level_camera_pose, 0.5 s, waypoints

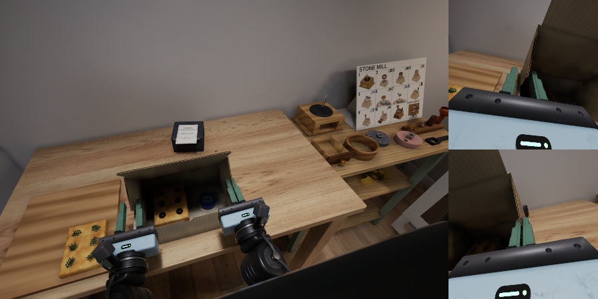R 17 453 354, -29 -5 96, 96 0 29, 2. L -226 452 284, -27 -3 96, 96 1 27, 26. Base. Camera 585, 0 68 73, 100 0 0
R504613339471495596596500529002 L444613321473497596596501527026 B500500500

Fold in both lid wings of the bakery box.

R504614339472496596596500529000 L444611310480499598598502520066
